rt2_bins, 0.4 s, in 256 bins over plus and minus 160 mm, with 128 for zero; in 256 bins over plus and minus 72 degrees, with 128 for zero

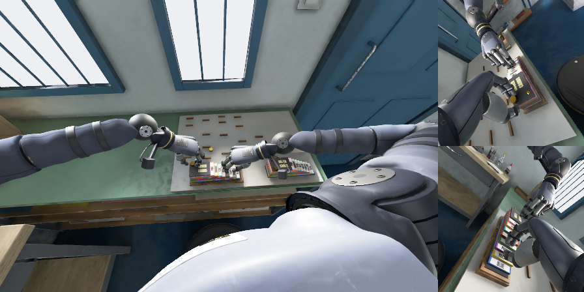R 336 -173 63, 12 32 -94, 31 89 34, 15, tips 15 32 124, 23 62 125, 6 61 125, -10 40 66, -21 39 59. L 406 -36 103, 1 2 -100, 28 96 2, 22, tips 15 -28 124, 24 -65 125, 6 -65 125, -10 -41 58, -22 -41 53. Base. Head -23 55. Camera 115 -28 598, 53 -22 -82, -39 -92 0

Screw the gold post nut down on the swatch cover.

0 128 128 128 128 128 128 204 128 128 128 128 128 128 128 128 128 128 128 128 128 128 128 127 128 128 128 128 180 191 128 128 128 128 127 128 129 127 128 128 129 131 129 129 130 128 128 128 128 128
